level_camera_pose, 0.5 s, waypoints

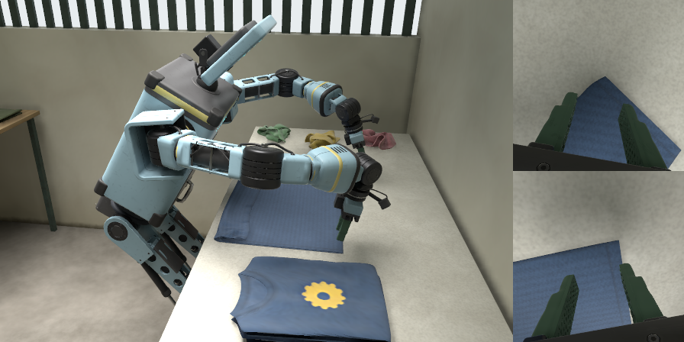R 247 683 1088, -22 98 3, -14 0 -99, 44. L 419 658 1576, 37 93 -3, -13 2 -99, 44. Base. Camera 1540, 0 41 91, 100 0 0
R562671522478598503486500401044 L605664644537593497487502401044 B500500500

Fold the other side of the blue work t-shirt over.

R560678522475597504486500401044 L607677640541591496486502401044
